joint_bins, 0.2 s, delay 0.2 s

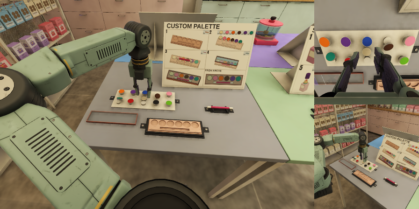R joints -66 110 86 102 69 89 -36, 704 103 54, 0 0 -100, -2 -100 0, 40. Torso joints 563. Camera 236 6 473, 68 5 -73, 7 -100 0

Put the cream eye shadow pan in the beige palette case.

128 126 130 130 130 126 127 85 128
